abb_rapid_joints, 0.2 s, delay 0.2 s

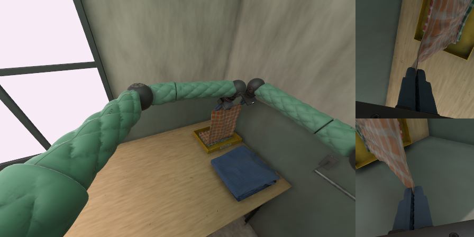R joints 71 43 -64 82 54 -72 -80, 1028 -340 372, 56 -1 -83, 75 44 50, 2. L joints 89 4 -92 74 60 -98 10, 917 -149 375, 38 32 -87, -75 -44 -50, 2. Torso joints 846. Base. Head 8 35. Camera 156 6 821, 80 11 -58, 14 -99 -1
T_ROB_R: MoveAbsJ [71.2,42.9,-64.2,82.3,53.9,-72.4,-79.5], vmax, fine, tool0;
T_ROB_R: g_MoveTo 2.1;
T_ROB_L: MoveAbsJ [88.9,4.0,-91.7,73.6,60.4,-97.5,9.8], vmax, fine, tool0;
T_ROB_L: g_MoveTo 1.9;
Set_torso [845.7];
Set_base [0.0,0.0,0.0];
Set_head [7.9,35.0];

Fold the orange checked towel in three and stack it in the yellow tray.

T_ROB_R: MoveAbsJ [70.4,40.8,-64.7,79.0,52.8,-70.2,-80.1], vmax, fine, tool0;
T_ROB_R: g_MoveTo 5.2;
T_ROB_L: MoveAbsJ [87.7,3.9,-93.1,71.0,59.6,-94.7,8.6], vmax, fine, tool0;
T_ROB_L: g_MoveTo 0.0;
Set_base [0.0,0.1,0.0];
